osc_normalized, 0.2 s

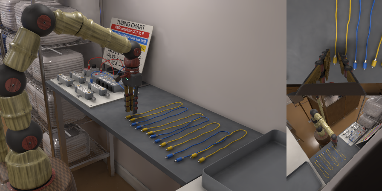R 523 14 43, -1 0 -100, 7 -100 0, 24. Camera -170 -1027 635, 54 75 -39, 81 -59 0

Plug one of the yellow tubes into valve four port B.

[-0.035, -0.017, -0.072, -0.001, 0.002, -0.076, 0.64]
